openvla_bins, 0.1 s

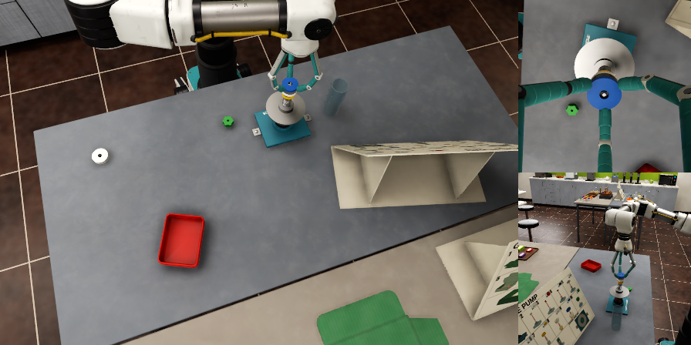R 78 -221 911, -4 37 93, 4 93 -37, 33, tips 0 -23 198, 20 12 199, -20 12 199. Base. Camera 1791, 4 -37 -93

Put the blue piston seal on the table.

124 125 117 128 128 128 27 128 128 128 128 128 128 128 128 128 128 128 128
